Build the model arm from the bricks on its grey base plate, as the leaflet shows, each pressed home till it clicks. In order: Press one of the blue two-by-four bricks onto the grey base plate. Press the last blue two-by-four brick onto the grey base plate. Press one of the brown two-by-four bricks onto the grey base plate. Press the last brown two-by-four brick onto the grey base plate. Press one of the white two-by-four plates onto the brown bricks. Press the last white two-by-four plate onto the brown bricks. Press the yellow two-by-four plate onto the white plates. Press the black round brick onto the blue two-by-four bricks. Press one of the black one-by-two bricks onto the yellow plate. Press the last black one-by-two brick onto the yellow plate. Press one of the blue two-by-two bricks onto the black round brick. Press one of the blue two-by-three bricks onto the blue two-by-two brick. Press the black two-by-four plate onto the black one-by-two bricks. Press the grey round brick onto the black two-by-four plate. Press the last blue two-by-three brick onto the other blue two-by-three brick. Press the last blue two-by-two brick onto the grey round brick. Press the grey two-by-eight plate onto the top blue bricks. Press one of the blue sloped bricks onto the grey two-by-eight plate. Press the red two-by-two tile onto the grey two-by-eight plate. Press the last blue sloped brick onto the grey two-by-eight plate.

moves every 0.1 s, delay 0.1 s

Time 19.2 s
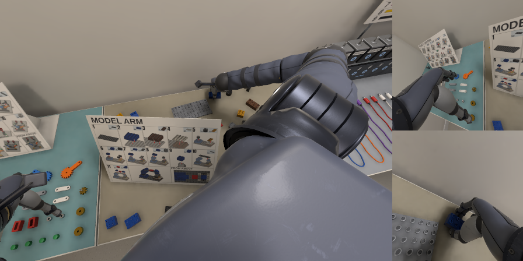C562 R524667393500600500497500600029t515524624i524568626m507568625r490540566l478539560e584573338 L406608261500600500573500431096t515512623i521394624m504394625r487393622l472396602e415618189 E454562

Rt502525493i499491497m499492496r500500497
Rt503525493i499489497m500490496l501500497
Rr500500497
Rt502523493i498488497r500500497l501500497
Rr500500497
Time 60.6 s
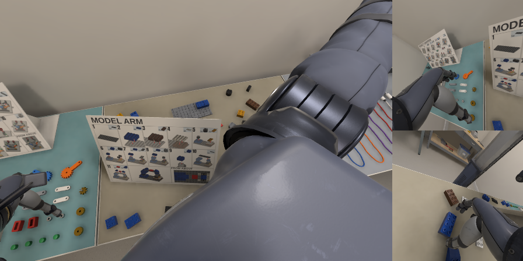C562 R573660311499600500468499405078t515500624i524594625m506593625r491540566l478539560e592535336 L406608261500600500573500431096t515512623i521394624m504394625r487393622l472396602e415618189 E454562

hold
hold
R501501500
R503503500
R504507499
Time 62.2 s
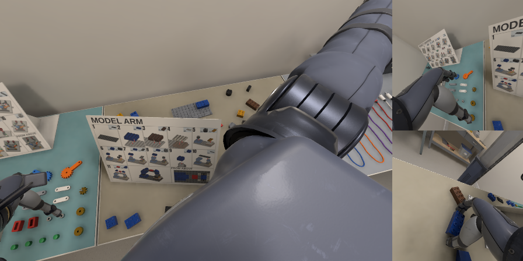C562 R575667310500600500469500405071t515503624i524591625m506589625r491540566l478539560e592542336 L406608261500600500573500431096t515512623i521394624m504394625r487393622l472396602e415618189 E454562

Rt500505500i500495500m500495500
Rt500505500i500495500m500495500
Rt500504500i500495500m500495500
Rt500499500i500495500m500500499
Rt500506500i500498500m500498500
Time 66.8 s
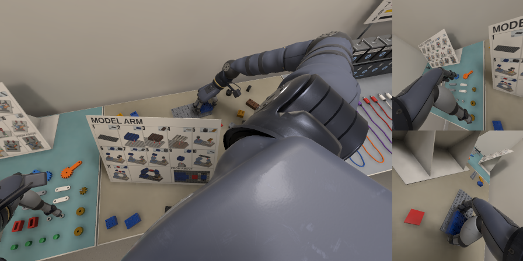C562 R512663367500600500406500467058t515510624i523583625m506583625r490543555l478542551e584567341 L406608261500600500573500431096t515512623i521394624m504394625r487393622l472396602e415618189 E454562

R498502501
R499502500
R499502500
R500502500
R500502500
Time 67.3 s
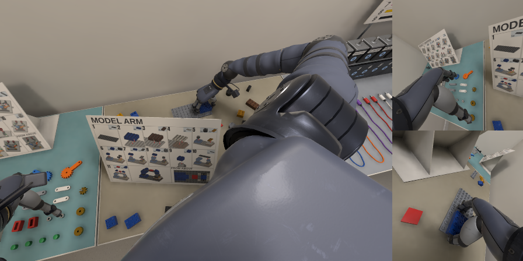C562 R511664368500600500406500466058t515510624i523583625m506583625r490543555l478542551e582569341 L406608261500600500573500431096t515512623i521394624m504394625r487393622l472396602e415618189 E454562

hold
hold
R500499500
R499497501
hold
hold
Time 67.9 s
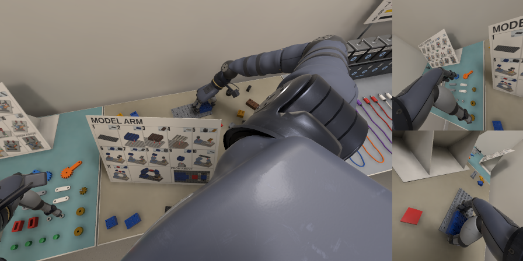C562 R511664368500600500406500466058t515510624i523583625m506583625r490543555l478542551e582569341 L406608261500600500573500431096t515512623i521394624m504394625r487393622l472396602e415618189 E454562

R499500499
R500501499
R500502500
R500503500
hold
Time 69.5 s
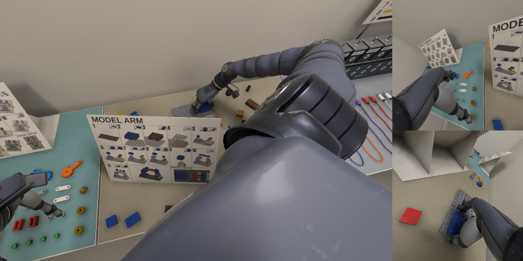C562 R510665369497600500406497466057t515509624i523582625m506581625r490543555l478542551e582571342 L406609261500600500573500431096t515512623i521394624m504394625r487393622l472396602e415618190 E454562

R503518499
R502512499
R501506500
R500501500
R500497501
R500498501
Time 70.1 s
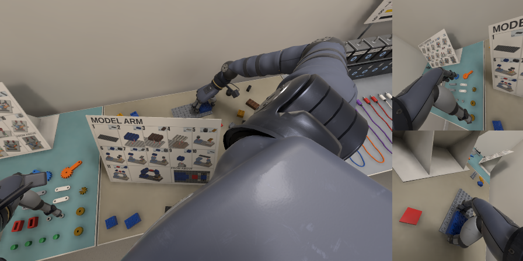C562 R511665368499600500406499466057t515510624i523582625m506582625r490543555l478542551e582570340 L406608261500600500573500431096t515512623i521394624m504394625r487393622l472396602e415618189 E454562

R500501500
R499500499
R499498499
R500500499
R500502499
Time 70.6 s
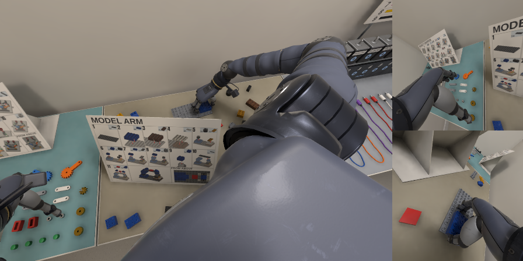C562 R511664368500600500406500465057t515510624i523582625m506582625r490543555l478542551e582570341 L406608261500600500573500431096t515512623i521394624m504394625r487393622l472396602e415618189 E454562

R500500499
R501498499
R501500499
R501502500
R501501500
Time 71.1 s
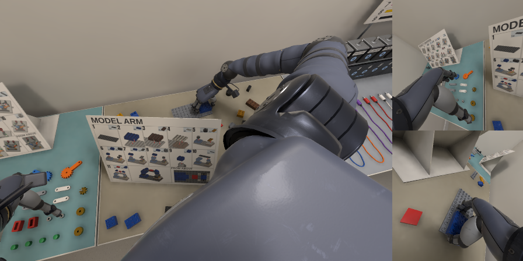C562 R511665368500600500406500465057t515510624i523582625m506582625r490543555l478542551e583570341 L406608261500600500573500431096t515512623i521394624m504394625r487393622l472396602e415618189 E454562

R501498501
R501500500
R500502500
R500500500
R500498501
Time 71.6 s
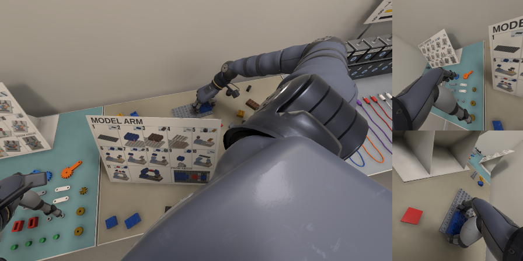C562 R511665368500600500406500465057t515510624i523582625m506582625r490543555l478542551e582570341 L406608261500600500573500431096t515512623i521394624m504394625r487393622l472396602e415618189 E454562

R500500501
R500502500
R499500499
R499498499
R499500500
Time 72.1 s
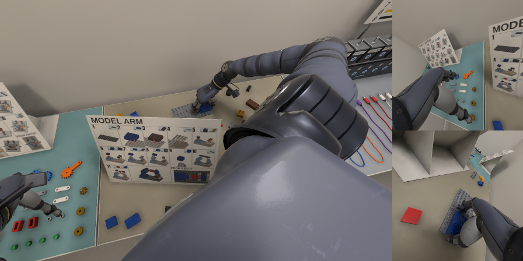C562 R511664368500600500406500465057t515510624i523582625m506582625r490543555l478542551e582570341 L406608261500600500573500431096t515512623i521394624m504394625r487393622l472396602e415618189 E454562

R500502500
R500502499
hold
R500501500
hold
R500501500
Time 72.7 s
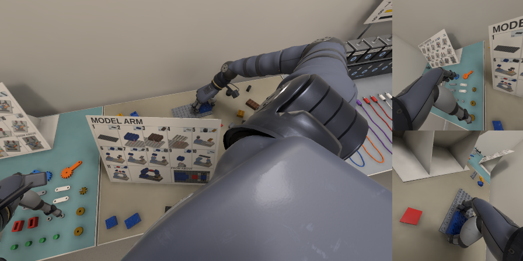C562 R511665368499600500406499466057t515510624i523582625m506582625r490543555l478542551e582570341 L406608261500600500573500431096t515512623i521394624m504394625r487393622l472396602e415618189 E454562

R501504500
R501507500
R502512499
R502516499
R502519499
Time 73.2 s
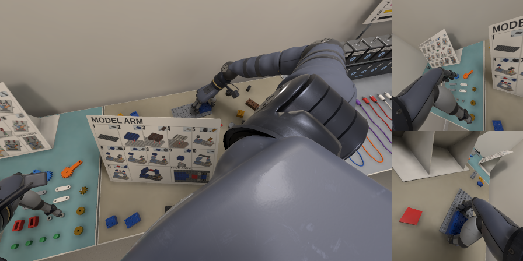C562 R511665369498600500406498466057t515509624i523582625m506581625r490543555l478542551e582571342 L406608261500600500573500431096t515512623i521394624m504394625r487393622l472396602e415618190 E454562

R503521499
R503522499
hold
hold
R502506500
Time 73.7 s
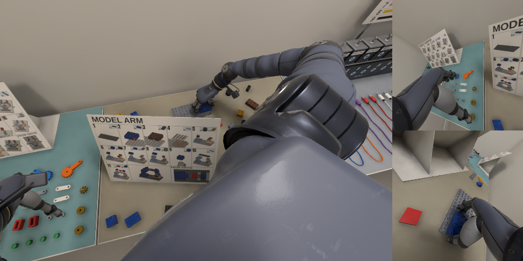C562 R510665370497600500406497466057t515509624i523581624m506581624r490543555l478542551e582572342 L406609261500600500573500431096t515512623i521394624m504394625r487393622l472396602e415618190 E454562

R502492500
R500481500
R499475500
R500483498501500499500
R500493499
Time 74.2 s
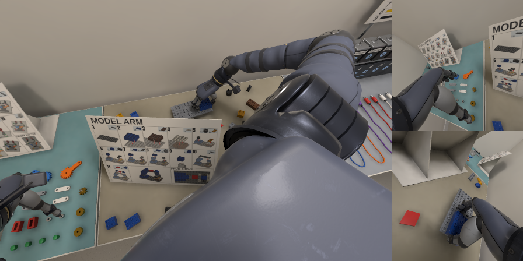C562 R511658368500600500406500466057t515509624i523582625m506581625r490543555l478542551e584566340 L406608261500600500573500431096t515512623i521394624m504394625r487393622l472396602e415618189 E454562

hold
hold
hold
hold
R500499498
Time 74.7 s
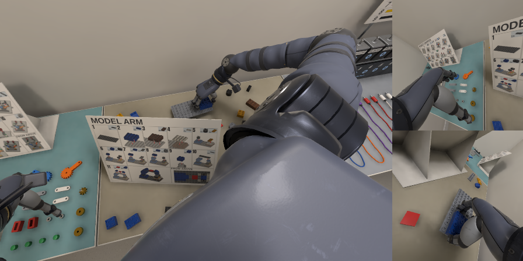C562 R511658368500600500406500466057t515509624i523582625m506581625r490543555l478542551e584565340 L406608261500600500573500431096t515512623i521394624m504394625r487393622l472396602e415618188 E454562

hold
hold
hold
R501504500
R500508499
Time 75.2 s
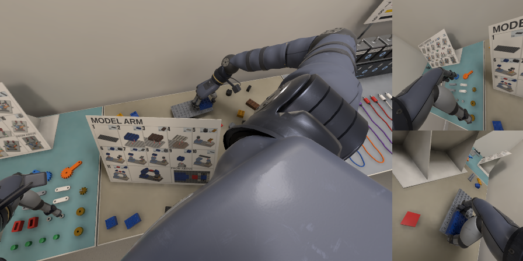C562 R511658368500600500406500466057t515509624i523582625m506581625r490543555l478542551e584565340 L406608261500600500573500431096t515512623i521394624m504394625r487393622l472396602e415618189 E454562

R500511499
R500511500
R500510500
R500508500e496504502
R500506500
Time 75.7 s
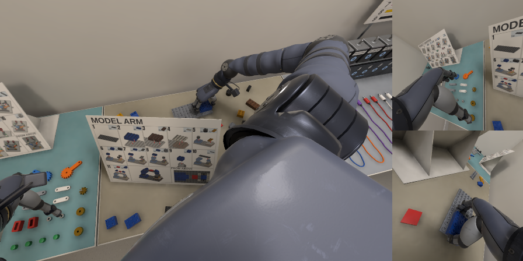C562 R511663368500600500406500465057t515509624i523582625m506581625r490543555l478542551e583569340 L406608261500600500573500431096t515512623i521394624m504394625r487393622l472396602e415618189 E454562

R500504500
R500503499500500500500
hold
hold
hold
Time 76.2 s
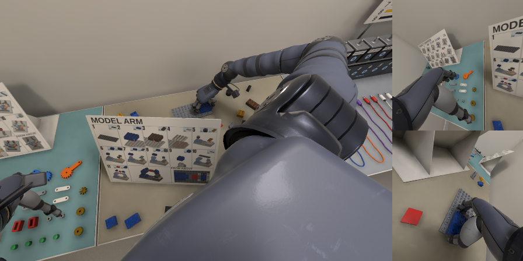C562 R511665368499600500406499466057t515509624i523582625m506581625r490543555l478542551e582570341 L406608261500600500573500431096t515512623i521394624m504394625r487393622l472396602e415618189 E454562

R500500500
R500499500
hold
Rt502535493i499483498m500483496
Rt500512499i500494500m500494499
Rt500499500i500501500m500501500
Rt500498500i500502500m500502500
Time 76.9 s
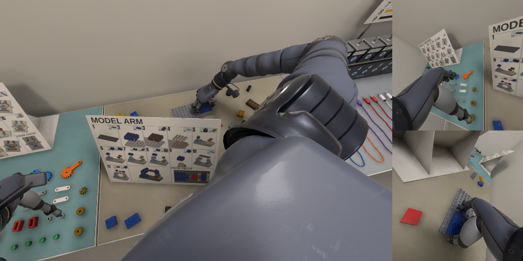C562 R511664368499600500406499466058t515508624i523582625m506582625r490543555l478542551e582569341 L406608261500600500573500431096t515512623i521394624m504394625r487393622l472396602e415618189 E454562

Rt500497500i500503500m500503500
Rt500497500i500504500m500504500
Rt500493499i500508500m500508500r500498504l500498504
Rt500497500i500505500m500505500r500499503l500499503
Rt500499500i500502500m500502500r500498507l501498506
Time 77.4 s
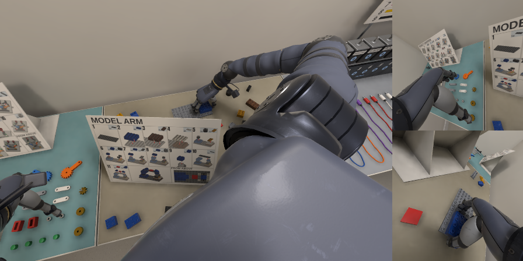C562 R511665368500600500406500465072t515502624i523589625m506589625r490542558l478541552e582569341 L406608261500600500573500431096t515512623i521394624m504394625r487393622l472396602e415618189 E454562

Rt500503500r500499504l501499502
R500499500l500500502
R500493499t500502500r500500502l500500502
R500487499
R501486500r500500502
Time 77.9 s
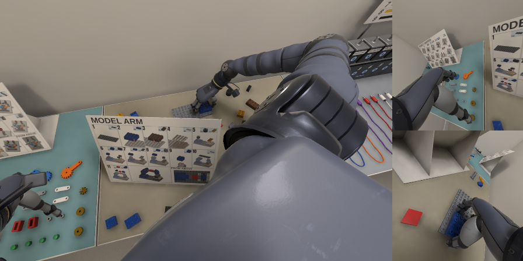C562 R511663367500600500406500465070t515504624i523590625m506589625r490541563l478540557e583568341 L406608261500600500573500431096t515512623i521394624m504394625r487393622l472396602e415618189 E454562

R500489500r500500502l500500502
R500494500r500500502
Rl501500501
hold
Rt500506500i500494500m500496500
Rt500514500i500486500m500488500
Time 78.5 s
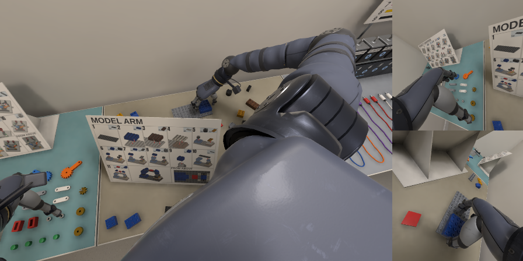C562 R511659368500600500406500465070t515504624i523590625m506589625r490541566l479539559e584565341 L406608261500600500573500431096t515512623i521394624m504394625r487393622l472396602e415618189 E454562

Ri500487500m500488500
Rt500511500i500488500m500488500
Rt500502500i500499500m500499500
Rt501515498i500493499m500494499r500500498l500500499
Rt500502500i500497500m500496500r500499500l500499500
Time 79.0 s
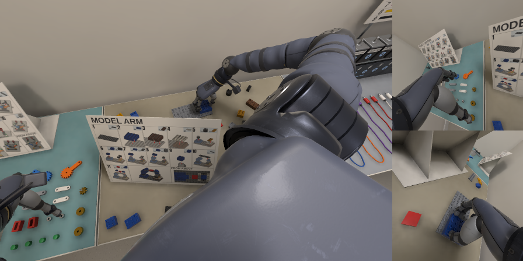C562 R511659368500600500406500465040t515519624i523574625m506575625r490541566l479539559e584565341 L406608261500600500573500431096t515512623i521394624m504394625r487393622l472396602e415618189 E454562

Rt500502500l500500501
Rt500504500i500498500m500497500r500500501l500500501
Rt502521494i499490498m500491497r500501498l500501498
Rt500503500i500498500m500498500r500501500l500500499
R500503500t499492502i501503501m500502501r500500501l500500501
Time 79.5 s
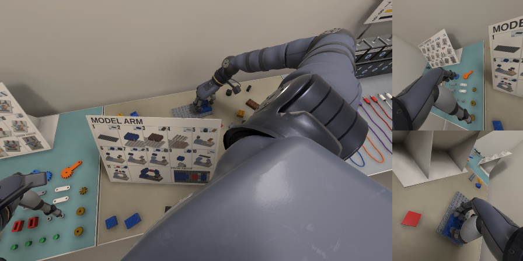C562 R511659368500600500406500465022t516531623i523568624m506569624r490540565l479539559e584565341 L406608261500600500573500431096t515512623i521394624m504394625r487393622l472396602e415618189 E454562

R500506500l500500501
R500507500l500500501
R501510500i500505501m500503501
R502514500t500495500i500506501
R503518500t500495500i500506501
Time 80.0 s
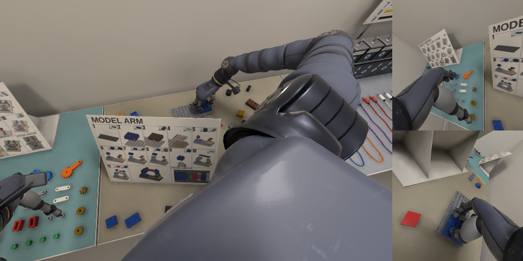C562 R511660368500600500406500465026t515526624i524567625m506569624r490540566l478539560e584566342 L406608261500600500573500431096t515512623i521394624m504394625r487393622l472396602e415618190 E454562

R503519499t500494501i501505501m500503501
R503520499t500493502i501506502
R503521499t500493502m500503502
Rt500492502i501507502m500503502
R504521499i501508502m500503502
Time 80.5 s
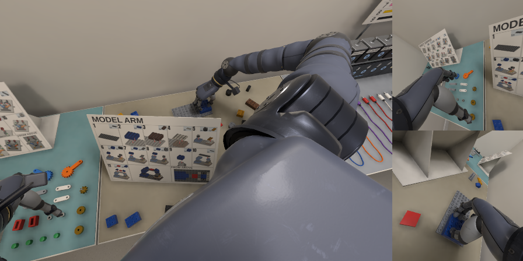C562 R511660370499600501406500466028t515525623i524568625m506570625r490540566l478539560e583567343 L406609261500600500573500431096t515512623i521394624m504394625r487393622l472396602e415618190 E454562

Rt500491502i501509502
R504520499t500497502i500501502m500498501
R503516499t500500501i500498501m500496500
R503511500t500502501i500496500m500495500
R503507500t500504500i500495500m500495500
R502504500t500497500i500505500m500504500
R502503500
